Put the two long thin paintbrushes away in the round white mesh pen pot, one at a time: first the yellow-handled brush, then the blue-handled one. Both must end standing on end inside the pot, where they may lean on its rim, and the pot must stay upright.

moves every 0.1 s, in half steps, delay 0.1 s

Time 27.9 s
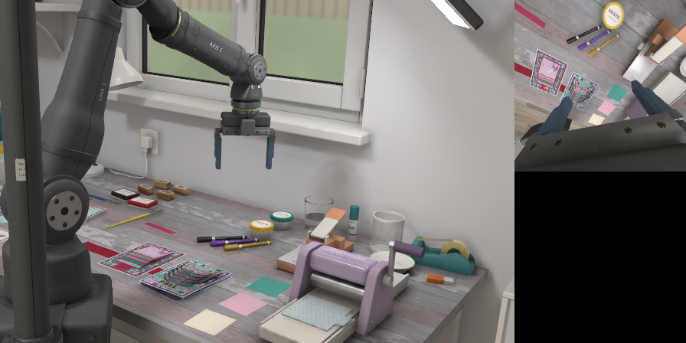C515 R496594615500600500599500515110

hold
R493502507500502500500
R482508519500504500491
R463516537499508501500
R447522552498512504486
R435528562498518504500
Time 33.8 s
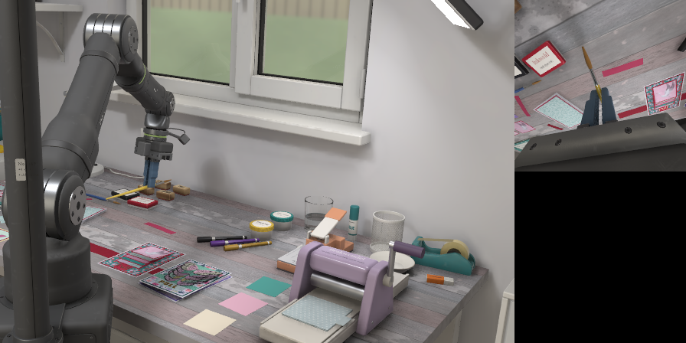C515 R432625675491599486571497430008

R561436436501524480500
R571440435502526479500
R575444439502528479500
R583450443504528478500
R586454446502528476500
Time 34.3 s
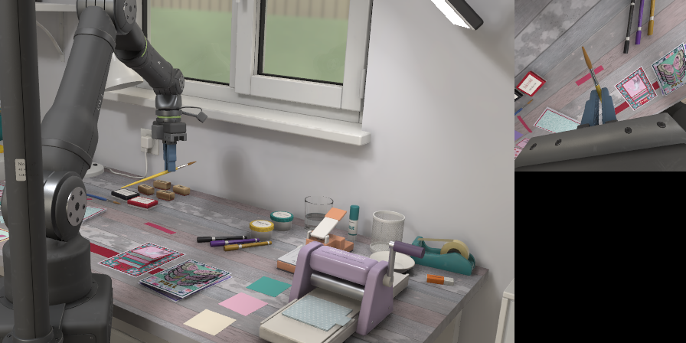C515 R450609659506599489551487415008

R589456449504530475500
R590462453505530476500
R591466454505530476500
R592468456507530475500
R594470457507528475500
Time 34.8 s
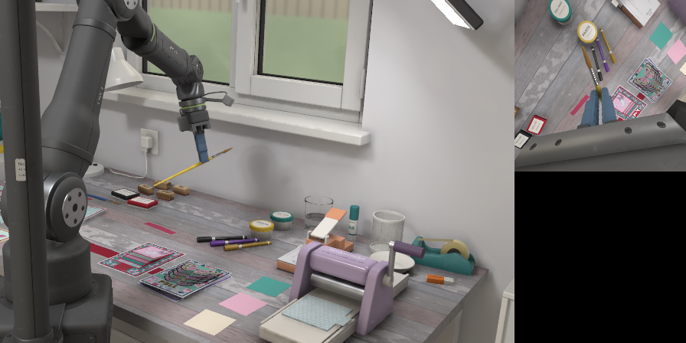C515 R474599645524596489522483404008

R592472461507528475500
R595476462507528475500
R595478462510528475500
R596480463510528475500
R599482466510528475500
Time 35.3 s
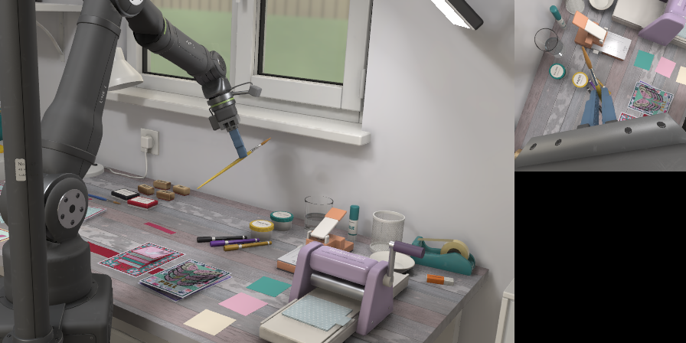C515 R499592634542590487493489401008

R602484469510526472500
R605484466510526472500
R606486468511526474500
R609490471511526474500
R612492471512524472500
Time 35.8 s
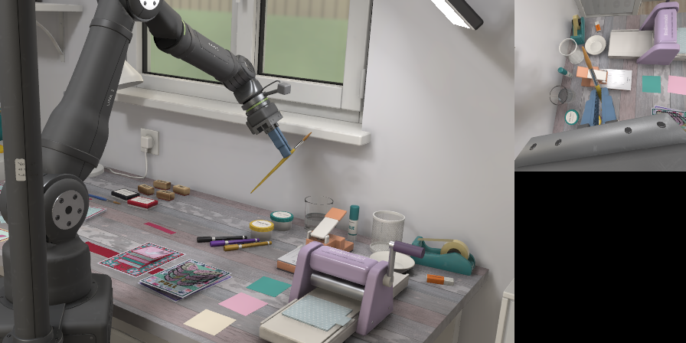C515 R527588625558579482468503405008

R612496474511522474500
R611498476511522474500
R616502478511520474500
R610502481511518476500
R613506484509516478500
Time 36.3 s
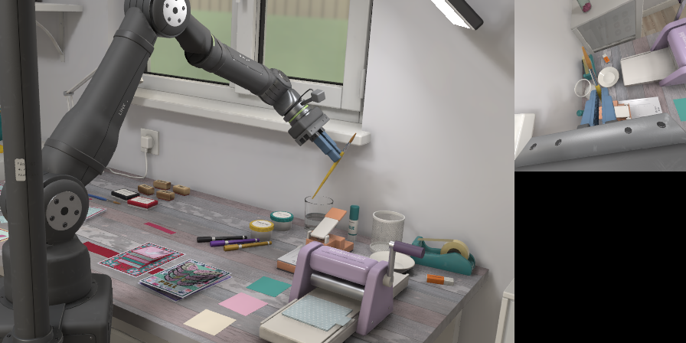C515 R557587618571566477452522415008

R612510486509514478500
R608514488508512479500
R604518492508512482500
R595518497506510483500
R577516498505506487500
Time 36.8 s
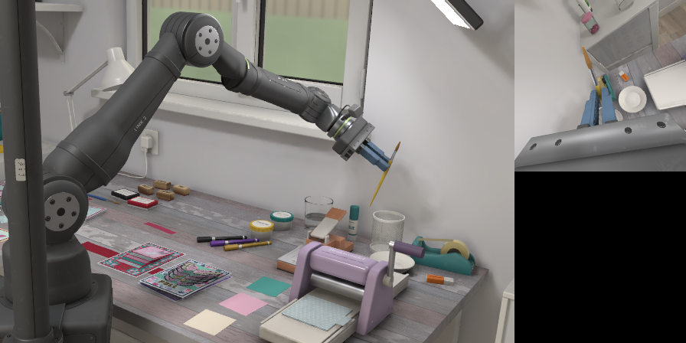C515 R586590615578555471446537424008

R552512501503504492500
R525506501
R507502502
hold
hold
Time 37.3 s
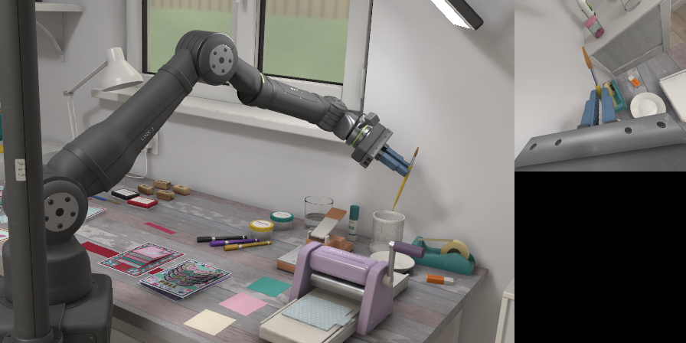C515 R595592614580551470446541426008

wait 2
R498516507
R498532513
R499550520
R498560524
R496574528
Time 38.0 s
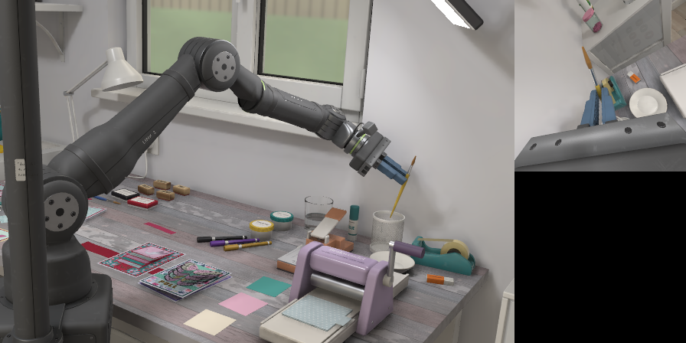C515 R595600617580551470446541426008

R495572527
R496570525
R496560522
R498548518
R498530513500500500528
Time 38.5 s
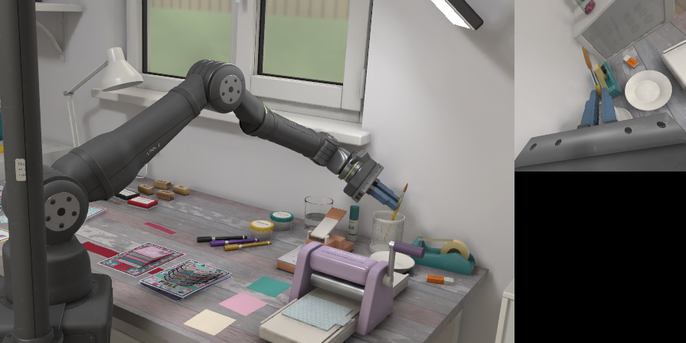C515 R594618624580551470446541426008

R500516506
hold
hold
hold
hold
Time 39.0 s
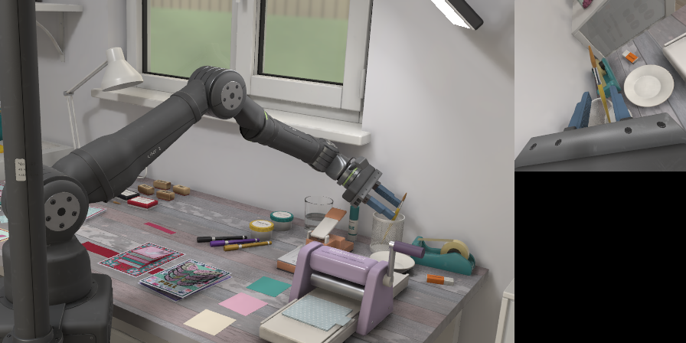C515 R594621625580551470446541426036

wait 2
R484488506
R465478513
R442466523501498501500
R425464531503498506500
R408462539504498510500
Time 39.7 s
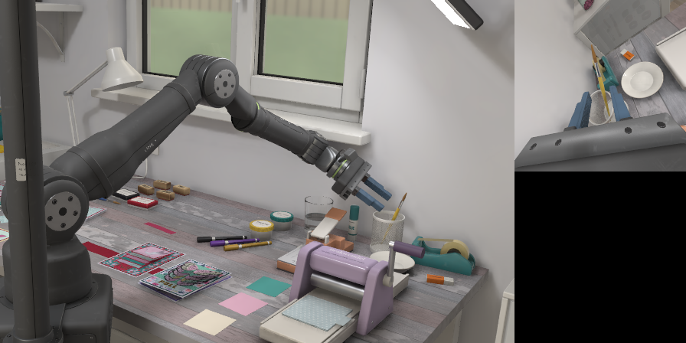C515 R585616629580552471447541426036

R401472543505498514500
R396476547506496516500
R396484547506496519500
R392490548508496520500
R395494548508498520500
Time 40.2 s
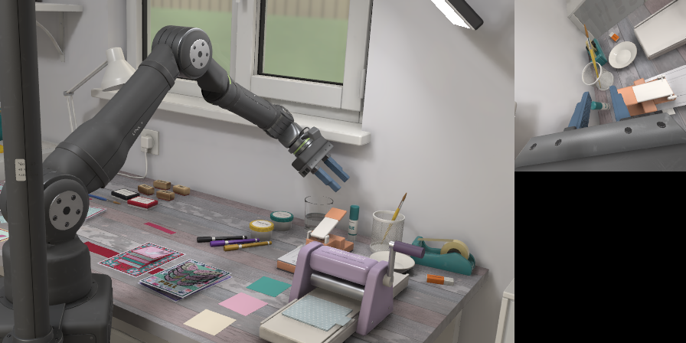C515 R558609641573564477444538426036

R395498551508496520500
R395500551508496520500
R393504549508496523500
R392504551508496523500
R393506549508496523500
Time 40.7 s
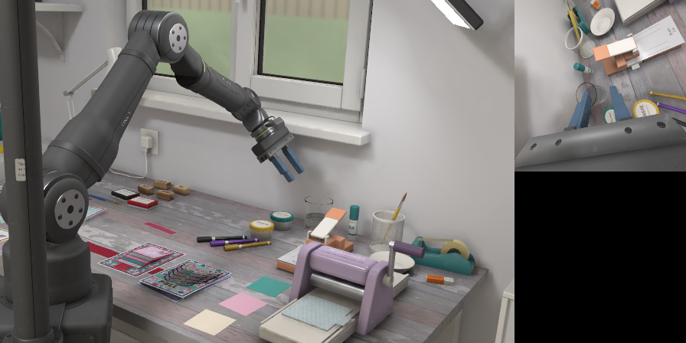C515 R529609654561578484440532427036

R393508549510494523500
R392510551510494523500
R392510551509494524489
R392512551509496524500
R393512549510496526500
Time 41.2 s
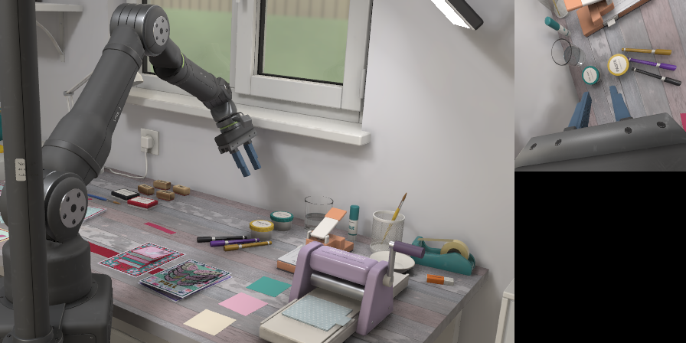C515 R501611668544590494438525426036

R389512551510494526500
R392512551510494526500
R393514549509494524500
R395516548509494524500
R390516549509494524500
